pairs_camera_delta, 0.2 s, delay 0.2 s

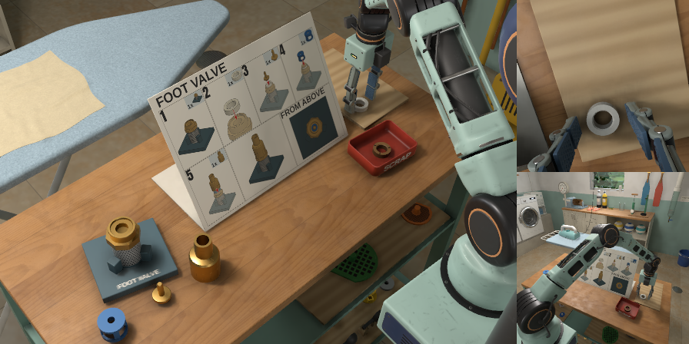R 243 -176 1564, 0 65 76, 75 -50 43, 60. Base. Camera 1097, 1 -66 -75

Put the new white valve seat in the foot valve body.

position x=+0 y=+1 z=+2 rotation rx=-0.1 ry=+0.0 rz=+0.0 grip=-40
